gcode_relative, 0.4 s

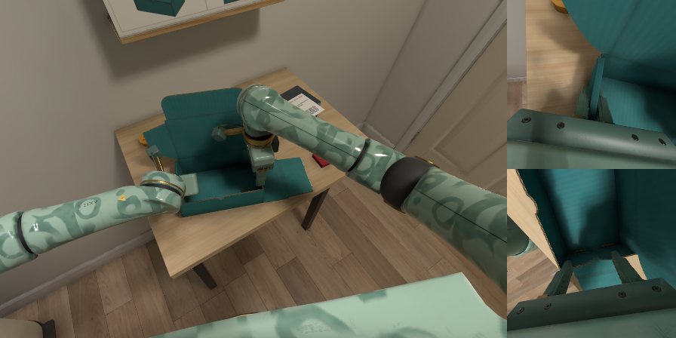R 469 -87 78, 3 1 -100, 100 3 3, 70. L 493 118 30, 61 1 -79, 2 -100 0, 10. Base. Head -10 55. Camera 115 -13 597, 56 -10 -82, -18 -98 0

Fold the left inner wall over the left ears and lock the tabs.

T2 G91 G1 X-0.9 Y-0.1 Z-9.9 A0.0 B0.0 C0.0 S8.0
